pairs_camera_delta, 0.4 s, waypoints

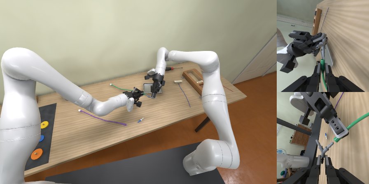R 105 20 774, -26 95 -15, -32 6 94, 10. L 17 13 778, 69 -22 69, -19 86 47, 10. Camera 702, 0 -65 -76

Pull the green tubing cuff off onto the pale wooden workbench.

R: position x=+0 y=+0 z=+0 rotation rx=+0.1 ry=+0.0 rz=+0.0 grip=-10 | L: position x=+0 y=+0 z=+0 grip=-10
